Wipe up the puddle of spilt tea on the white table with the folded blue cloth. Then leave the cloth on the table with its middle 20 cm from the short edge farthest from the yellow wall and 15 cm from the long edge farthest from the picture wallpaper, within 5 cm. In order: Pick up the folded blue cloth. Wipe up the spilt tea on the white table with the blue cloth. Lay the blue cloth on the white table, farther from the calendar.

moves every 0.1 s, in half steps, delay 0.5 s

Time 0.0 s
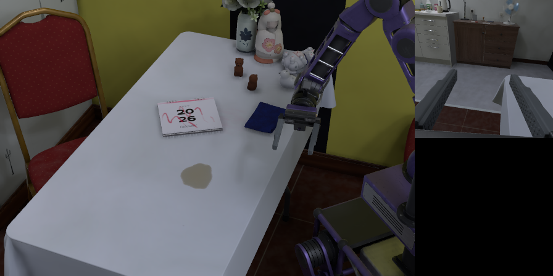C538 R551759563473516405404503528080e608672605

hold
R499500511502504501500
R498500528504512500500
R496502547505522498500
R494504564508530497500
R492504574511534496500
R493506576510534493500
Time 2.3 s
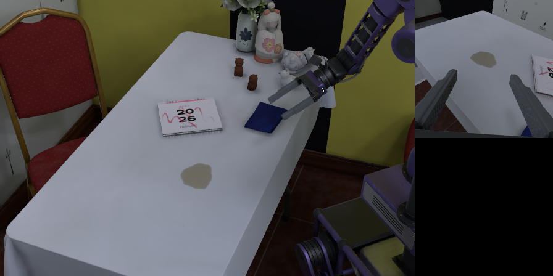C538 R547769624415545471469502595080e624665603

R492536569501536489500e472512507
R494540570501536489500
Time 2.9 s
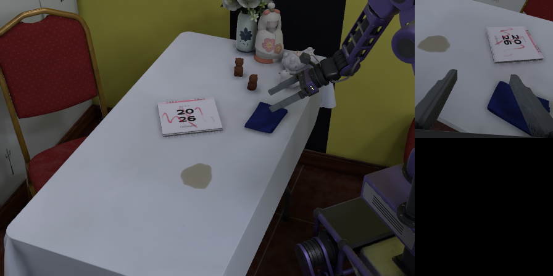C538 R545779647417556505507501600080e621667605

R498558543497526492500
R497562534500516496500
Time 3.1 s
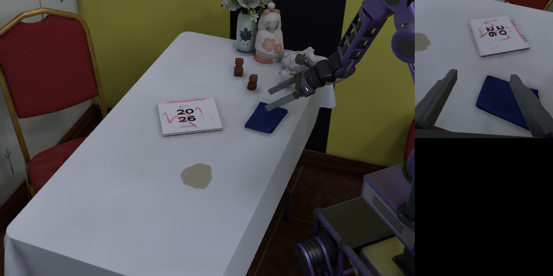C538 R544784654421559516520501598080e618669607

R500556524501508498500
R499542511
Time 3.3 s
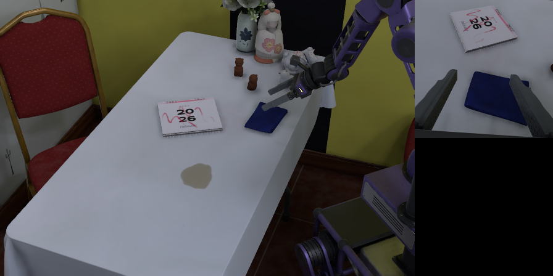C538 R543789661426563525532501595080e614671608

R500524504
hold
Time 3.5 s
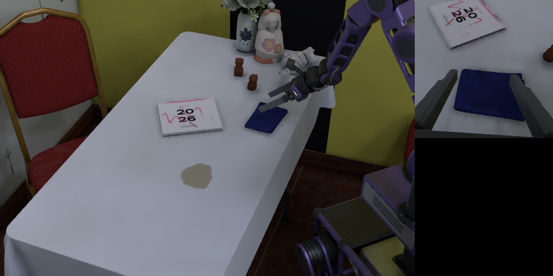C538 R543795666431565532543501590080e610674610

hold
hold
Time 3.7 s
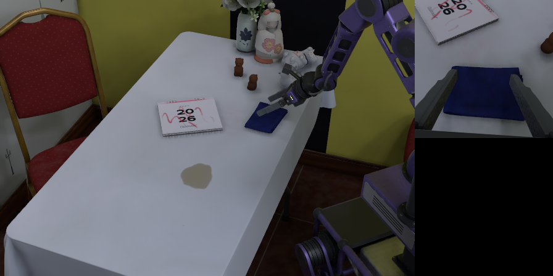C538 R543802670434566535547500588080e605679613

hold
R499502502
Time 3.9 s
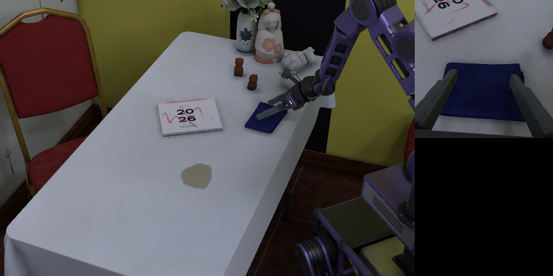C538 R543806670434566535548500588080e602682615

R500504504
R501504507
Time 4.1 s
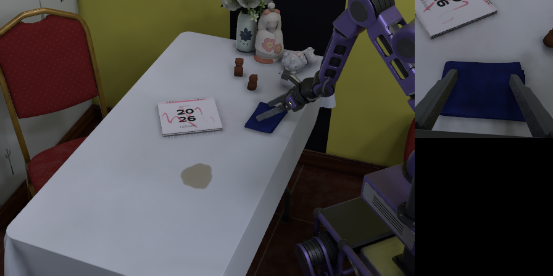C538 R543806671434566536548500588080e601684616

R499504506
R500506504
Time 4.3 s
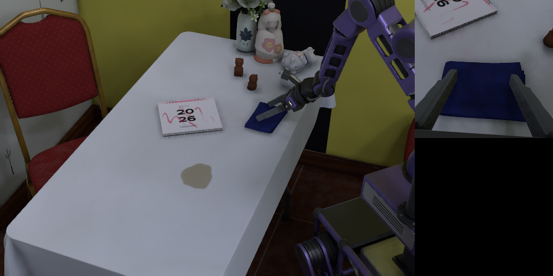C538 R543806671434566536548500588080e601683615

R500508504
R502508505
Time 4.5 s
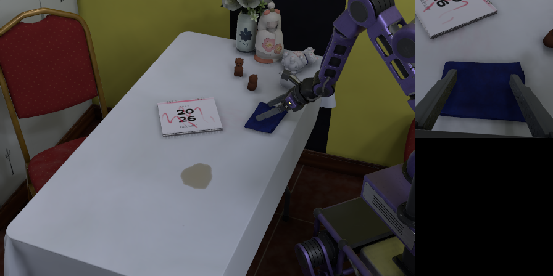C538 R543806671434566536548500588080e601684616

R500510504
R501510503
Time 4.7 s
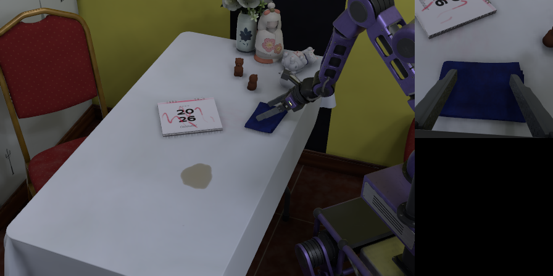C538 R543807672434566536548500588080e601684616

R500512500
R500512500
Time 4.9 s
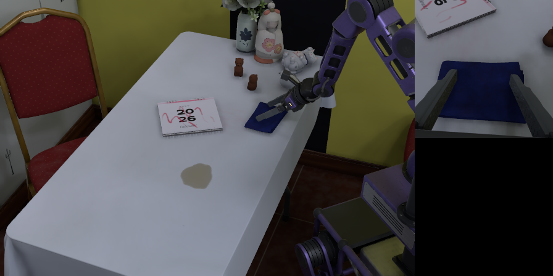C538 R543808672434566536548500588080e601685617

R500510500
R500510500
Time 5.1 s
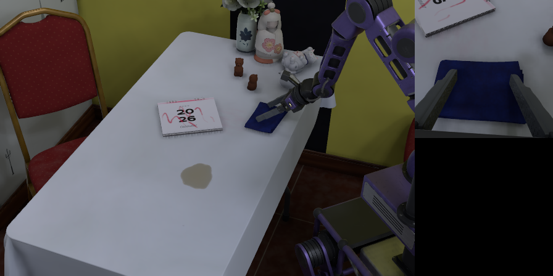C538 R543808673434566536548500588080e601685617

R500514500
R500500500
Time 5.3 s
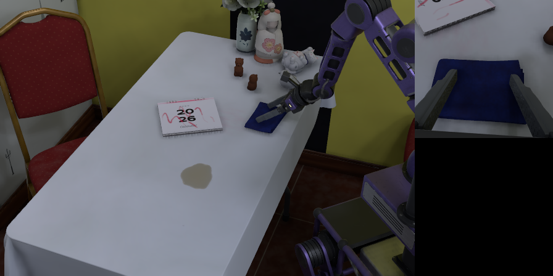C538 R543810673434566536548500588080e600686618

hold
hold
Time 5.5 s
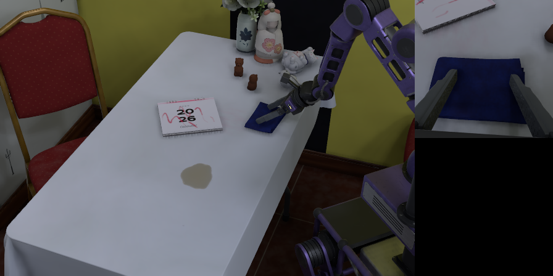C538 R543811673434566536548500588080e600687618

hold
hold
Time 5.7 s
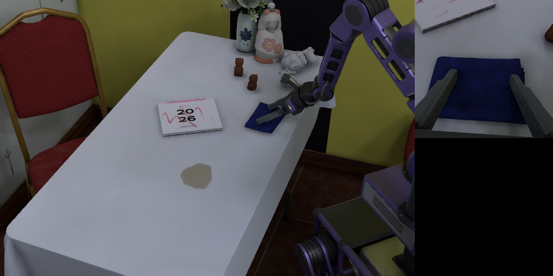C538 R543811673434566536548500588080e599688619

hold
R500504500
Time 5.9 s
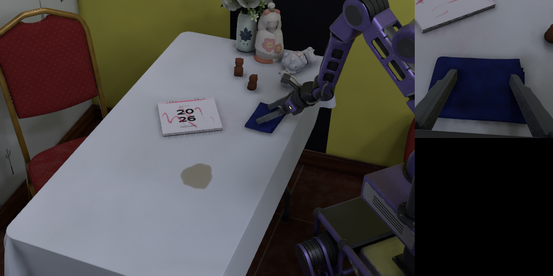C538 R543811673434566536548500588080e599688618

R500508500500500500490
R500508500500500500490
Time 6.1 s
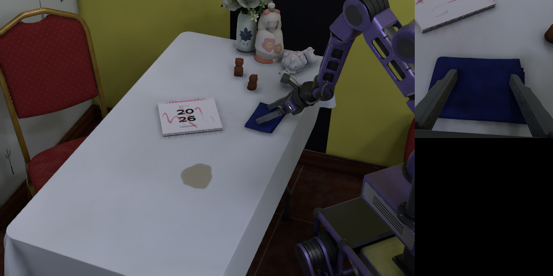C538 R543811673434566536548500588080e599688619

R501508498498500499490
R501508498498500499490
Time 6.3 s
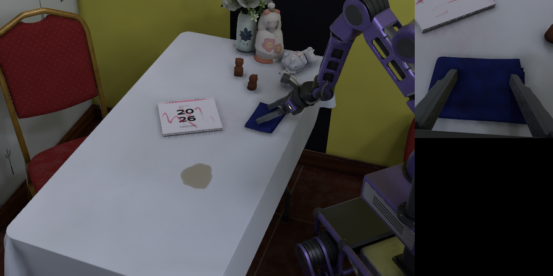C538 R543811673434566536548500588080e599688619

R502508496498500499490
R504508497498500499490
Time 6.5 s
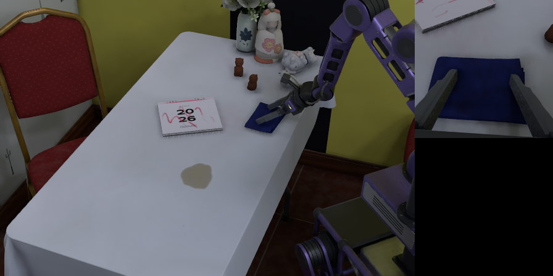C538 R543811673434566536548500588080e599688619

R504508497499500497490
R504508497499500497490
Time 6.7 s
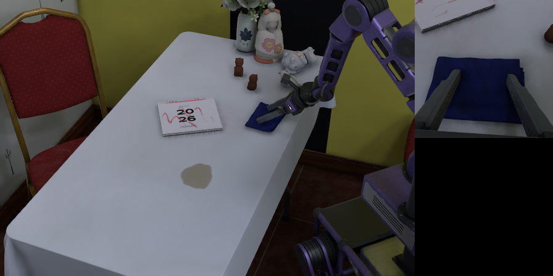C538 R543811673434566536548500588070e599688619

R504508495499500497490
R505508498498500499490
